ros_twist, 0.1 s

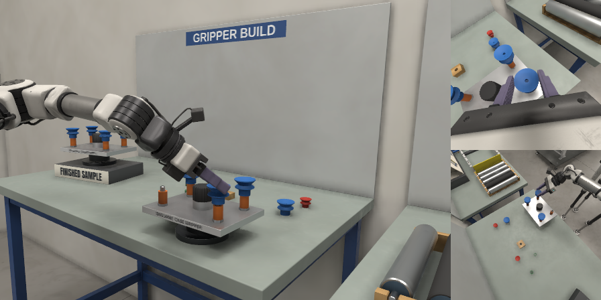R 722 -230 149, 69 -36 -63, -46 -89 0, 48. Base. Camera 167 -689 335, 77 61 -16, 62 -78 2

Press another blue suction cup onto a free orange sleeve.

twist: {linear: {x: 0.000, y: 0.000, z: 0.000}, angular: {x: 0.00, y: 0.00, z: 0.00}}
gripper: {position: 0.038}
cmd_vel: {linear: {x: 0.000, y: 0.000}, angular: {z: 0.00}}
